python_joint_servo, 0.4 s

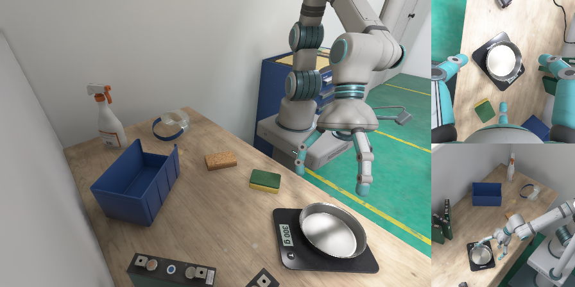R joints -59 -21 14 123 -8 35 73, 350 373 168, 31 37 -87, 94 -21 25, 162, tips 0 -91 179, 79 46 179, -79 46 179. Camera 809 524 546, -45 -67 -59, -82 57 -2
arm.servo_j([-1.026, -0.362, 0.251, 2.139, -0.134, 0.615, 1.280])
arm.gripper.move(0.162)
arm.move_thumb(0.000, -0.091, 0.179)
arm.move_index(0.079, 0.046, 0.179)
arm.move_middle(-0.079, 0.046, 0.179)

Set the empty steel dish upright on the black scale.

arm.servo_j([-1.030, -0.375, 0.252, 2.152, -0.144, 0.606, 1.291])
arm.move_middle(-0.078, 0.046, 0.179)
